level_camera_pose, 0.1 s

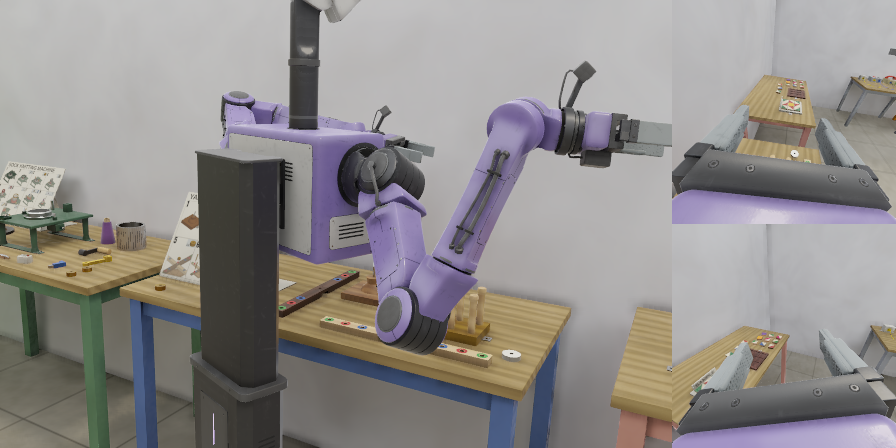R 476 67 890, 99 7 -16, -14 -21 -97, 94. L 234 170 1633, 89 16 -43, -44 6 -90, 94. Base. Camera 636, 1 22 98, 100 -3 0
R619517473599507484486479403094 L559542658589516457456506410094 B500500500

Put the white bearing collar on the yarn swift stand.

L559542658589516457456505410094 B500500566
